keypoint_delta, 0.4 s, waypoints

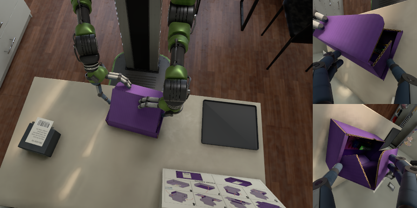R -145 899 432, 69 60 -41, 73 -59 36, 108, tips 0 -63 146, 12 62 147, -12 62 147. L 6 896 354, -57 81 14, 79 58 -17, 105, tips 0 61 146, 12 -63 147, -12 -59 147. Base. Camera 1034, 2 92 39, 100 -2 0

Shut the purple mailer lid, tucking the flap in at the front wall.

R469533506545482508507456509i500498500m500500500 L545535495446488514476439503t500502499i500501500m500497499 B500500500
